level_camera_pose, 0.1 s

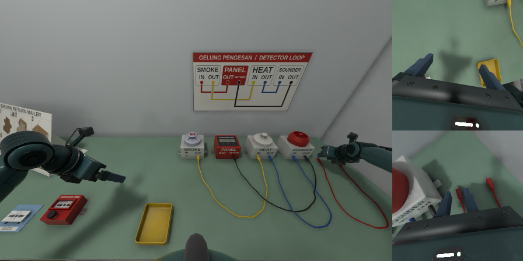R 658 492 472, 26 76 59, 92 0 -40, 30. L -294 366 279, 20 89 42, 90 0 -43, 110. Base. Head 0 35. Camera 542, 0 57 82, 100 0 0
R664623368526576559592500460030 L427591320520589542590500457110 B500500500 E500500

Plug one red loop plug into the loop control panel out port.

R664628369526576559592500460030
